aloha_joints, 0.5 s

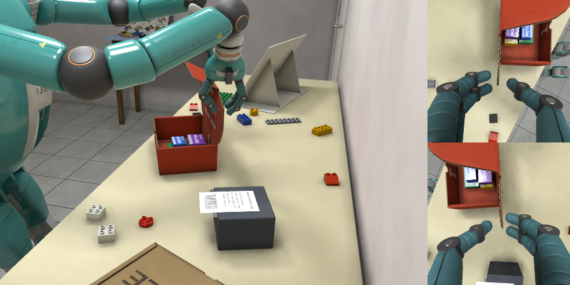R joints 77 41 -34 63 82 -99 29, 593 -166 202, -1 38 -93, 100 5 1, 20, tips 0 -19 146, 12 18 146, -12 19 146. L joints 79 53 -48 74 -84 88 -141, 574 181 203, 3 -38 -92, -100 -6 -1, 22, tips 0 21 145, 12 -20 146, -12 -17 147. Torso joints 472. Base. Camera 464 -1050 498, 11 91 -40, 99 -12 1
[1.371, 0.920, -0.839, 1.290, -1.472, 1.527, -2.458, 0.18, 0.000, 0.021, 0.145, 0.012, -0.020, 0.146, -0.012, -0.017, 0.147, 1.341, 0.716, -0.585, 1.106, 1.439, -1.722, 0.513, 0.16, 0.000, -0.019, 0.146, 0.012, 0.018, 0.146, -0.012, 0.019, 0.146, 0.472, 0.000, 0.000, 0.000]

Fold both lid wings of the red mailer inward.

[1.345, 0.896, -0.850, 1.279, -1.485, 1.494, -2.457, 0.06, 0.000, 0.014, 0.145, 0.012, -0.012, 0.146, -0.012, -0.008, 0.146, 1.325, 0.684, -0.599, 1.079, 1.422, -1.694, 0.493, 0.03, 0.000, -0.009, 0.146, 0.012, 0.009, 0.147, -0.012, 0.010, 0.147, 0.472, 0.000, 0.000, 0.000]
